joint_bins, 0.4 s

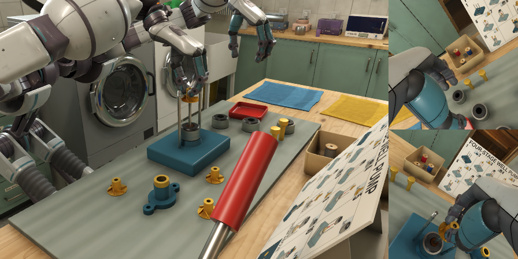R joints 147 49 -81 119 -107 99 -100, 695 -157 1111, 7 -1 -100, 97 -24 7, 8, tips 23 46 152, 34 74 154, 9 75 154. L joints 148 38 -82 97 83 -83 46, 794 75 1162, 0 0 -100, -97 25 0, 62, tips 21 -17 153, 33 -99 155, 9 -99 155. Torso joints 270. Camera 989 -890 1374, -32 84 -44, 93 36 1

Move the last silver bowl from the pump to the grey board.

137 124 132 117 136 133 120 0 128 128 128 128 128 128 128 128 128 132 128 130 131 132 123 131 133 128 128 128 128 128 128 128 128 128 128
